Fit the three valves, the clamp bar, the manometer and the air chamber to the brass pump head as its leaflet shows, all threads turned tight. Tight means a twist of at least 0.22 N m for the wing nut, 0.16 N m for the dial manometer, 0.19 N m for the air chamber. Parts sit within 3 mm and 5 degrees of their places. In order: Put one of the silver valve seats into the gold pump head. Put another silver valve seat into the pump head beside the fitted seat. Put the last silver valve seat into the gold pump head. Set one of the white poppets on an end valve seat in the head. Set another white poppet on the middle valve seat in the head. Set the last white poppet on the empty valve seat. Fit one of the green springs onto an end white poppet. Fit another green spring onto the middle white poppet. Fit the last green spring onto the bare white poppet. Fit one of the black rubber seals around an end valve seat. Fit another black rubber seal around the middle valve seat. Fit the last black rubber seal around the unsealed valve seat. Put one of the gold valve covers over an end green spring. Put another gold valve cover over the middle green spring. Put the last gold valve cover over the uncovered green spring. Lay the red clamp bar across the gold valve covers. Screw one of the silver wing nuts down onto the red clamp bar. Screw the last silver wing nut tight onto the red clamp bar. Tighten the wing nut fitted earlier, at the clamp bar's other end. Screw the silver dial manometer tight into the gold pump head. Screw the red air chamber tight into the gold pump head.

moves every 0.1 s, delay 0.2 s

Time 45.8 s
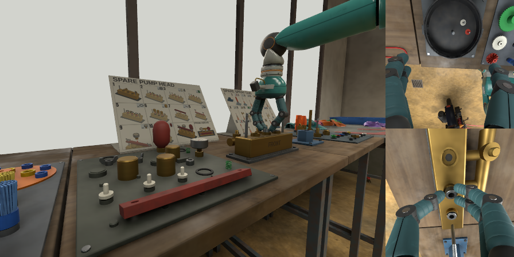C506 R554509381498600503444496583015t500483645i512515647m488515646e600447319 L352481228500600500583500556126t500575645i512426647m488426647e388428163 E466506

Ri500501500m500501500
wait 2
R500493500
R499485500500498500500
R496475498500493500500
R490469495500487500500
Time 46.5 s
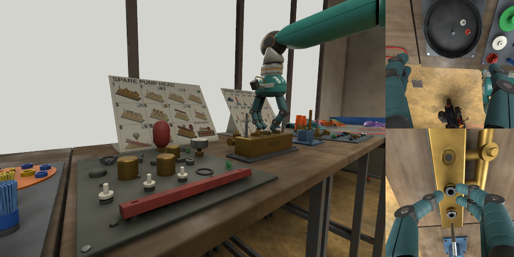C506 R554507381498600503444496583019t500481646i512518647m488517647e600447319 L352481228500600500583500556126t500575645i512426647m488426647e388428163 E466506

R480470489500481500500
R469473484499475500500t500496500i500504500m500504500
R457480478499468499500
R449486473500462499500
R446492471500459500500e480502518
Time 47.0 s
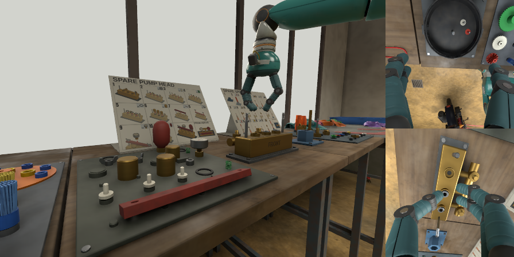C506 R544492375496600502419496559022t500480646i512519647m488519647e598447321 L352481228500600500583500556126t500575645i512426647m488426647e388428163 E466506

R446497471500458500500e476502520
R446503472500457500500
R447510472499458500500
R451517474499462500500
R457524477499466500500
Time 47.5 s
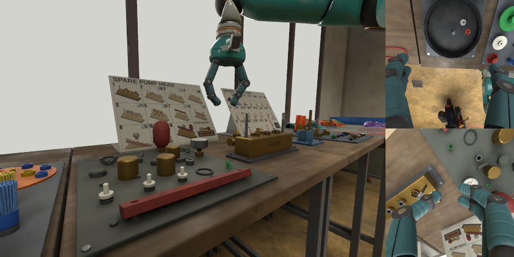C506 R518490362497600501400497493027t500477646i512522647m488521647e586449332 L352481228500600500583500556126t500575645i512426647m488426647e388428163 E466506

R467532482500470500500
R476537487500476501500
R487536493500484501500
R494530497500490501500
R498521499500495500500e499504501
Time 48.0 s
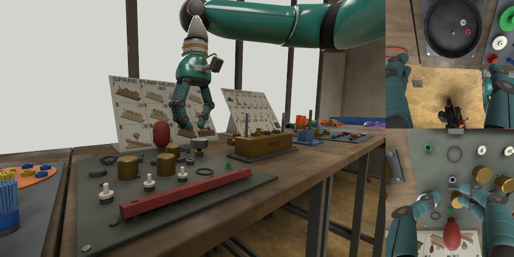C506 R496506350498600498424497435027t500477646i512522647m488521647e572456341 L352481228500600500583500556126t500575645i512426647m488426647e388428163 E466506

R500512500
R500505500
hold
hold
hold
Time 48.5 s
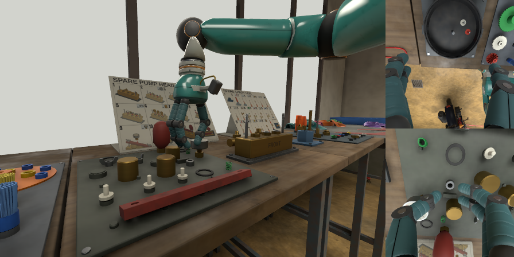C506 R495514350498600498428497430027t500477646i512522647m488521647e571459342 L352482228500600500583500556126t500575645i512426647m488426647e388428163 E466506

R500504500t500502499i500498499m500498499
R500510501t500506499i500495499m500496499
R500515501499500500500t500502500i500498500m500499500
R500517500t500504499i500497499m500497500
R500516500t500499501i500501501m500500501
R500514500i500501500
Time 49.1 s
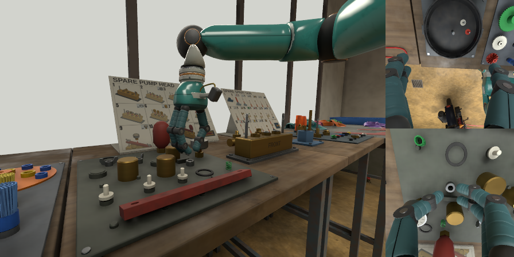C506 R495518350498600498428497431021t500481645i512519646m488519646e571461342 L352482228500600500583500556126t500575645i512426647m488426647e388428163 E466506

R500510500t500498501
R500507500
hold
hold
Rt500505500i500496500m500495500
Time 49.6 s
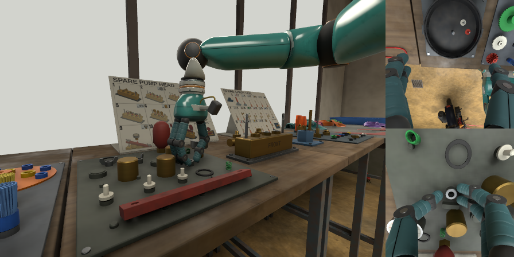C506 R495525350498600497428497431022t500480646i512519646m488519647e571463342 L352482228500600500583500556126t500575645i512426647m488426647e388428163 E466506

hold
Rt500506500i500496500m500494500
Rt500506500i500495500m500494500
Rt500506500i500495500m500494500
Rt500500499i500498500m500499499
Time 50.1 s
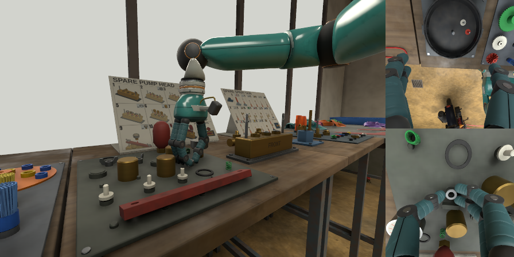C506 R495525350498600497428497431014t500485646i512516646m488514647e571463342 L352482228500600500583500556126t500575645i512426647m488426647e388428163 E466506

Rt500504498i500498499m500496498
Rt500507496i500496498m500494497
Rt500508497
hold
hold
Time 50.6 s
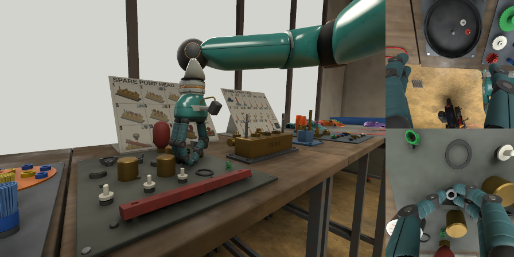C506 R495525350498600498428497431010t500486645i512514646m488513647e571463342 L352482228500600500583500556126t500575645i512426647m488426647e388428163 E466506

R500493500
R500484500500502500500
R502472501500509500500
R504462502500516500500
R511454506500525500500
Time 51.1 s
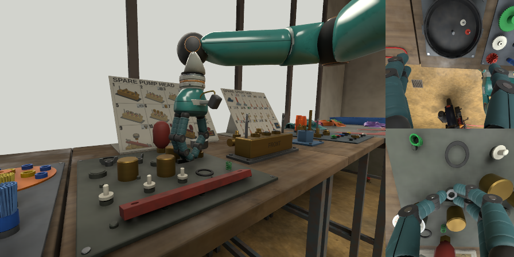C506 R495520350498600498426497433010t500487645i512514646m488513647e571462342 L352482228500600500583500556126t500575645i512426647m488426647e388428163 E466506

R518450509500531500500
R527454514500536500500
R535461518500538500500
R543470521500541500500
R549478523500543500500
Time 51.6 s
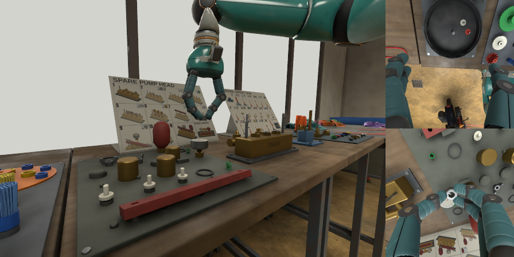C506 R505496355496600499402496480010t500487645i512514646m488513647e577454338 L352482228500600500583500556126t500575645i512426647m488426647e388428163 E466506

R552487525500543500500
R552494525500541500500
R546503523500535499500
R538512519500528499500
R528524514500524500500 L500500500
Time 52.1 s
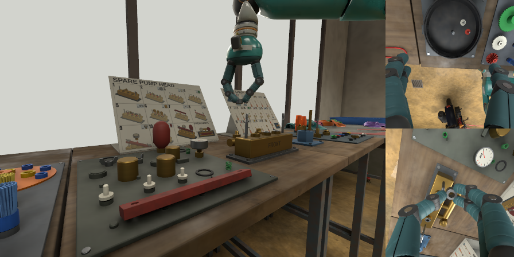C506 R532488367496600502416496554010t500487645i512514646m488513647e592448326 L352482228500600500583500556126t500575645i512426647m488426647e388428163 E466506

R519533509500521500500
R510535505501515500500
R504531502501509500500
R501522501500505500500
R500514500
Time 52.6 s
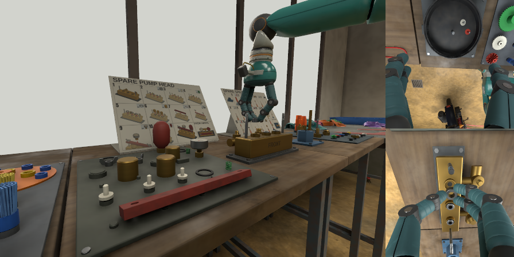C506 R543503373497600503442496581010t500487645i512514646m488513647e599447320 L352482228500600500583500556126t500575645i512426647m488426647e388428163 E466506

hold
hold
hold
R500500500
hold
R500501500
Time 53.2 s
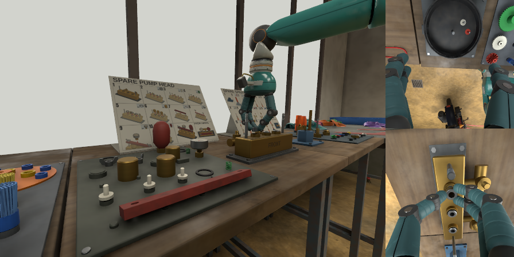C506 R543508373497600503444496583010t500487645i512514646m488513647e599448320 L352482228500600500583500556126t500575645i512426647m488426647e388428163 E466506

R499501500
R499502500
R500503500
R500504499
R500503499
Rt500506498i500495498
